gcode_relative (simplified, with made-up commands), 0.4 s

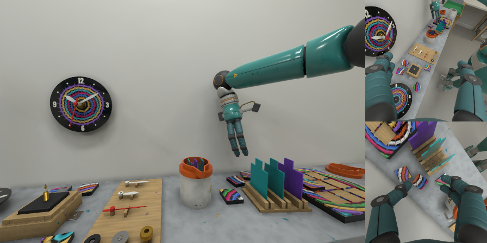R 554 -261 129, -22 -17 -96, -77 63 6, 59, tips 0 -39 146, 12 37 146, -12 37 147. L 423 316 350, 27 -77 -58, -92 -38 8, 126, tips 0 75 145, 12 -74 147, -12 -74 147. Base. Camera 198 -13 237, 99 -15 -5, -15 -99 0

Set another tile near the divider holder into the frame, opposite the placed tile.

T1 G91 G1 X5.5 Y-4.4 Z-23.8 A2.1 B-2.5 C-28.7 S58.8
